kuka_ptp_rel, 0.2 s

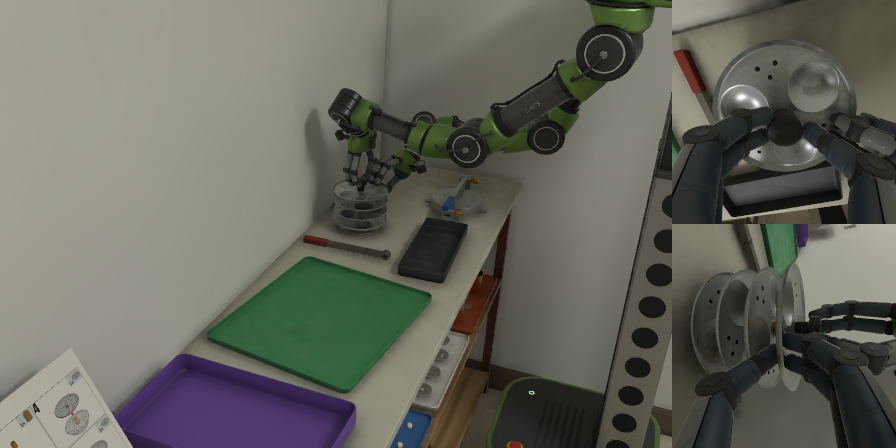R joints -9 18 76 30 -76 -61, 651 40 115, 37 89 -26, 10 24 97, 0, tips 0 -9 145, 12 6 146, -12 6 146. L joints -5 40 61 41 -107 88, 677 101 145, 0 0 -100, -29 -96 0, 27, tips 0 25 145, 12 -18 146, -12 -20 146. Torso joints 708. Base. Camera -5 1887 964, 35 -82 -45, -92 -40 2

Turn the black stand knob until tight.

R: PTP_REL {A1 0.01, A2 0.01, A3 -0.05, A4 0.02, A5 0.02, A6 -0.03}
L: PTP_REL {A1 -0.32, A2 -4.15, A3 7.11, A4 -3.27, A5 9.86, A6 16.55}
L: GRIP(36.4)
L: SET_thumb({thumb_x 0.0, thumb_y 4.7, thumb_z 0.3})
L: SET_index({index_x 0.0, index_y -8.3, index_z 0.1})
L: SET_middle({middle_x 0.0, middle_y -4.8, middle_z 0.2})
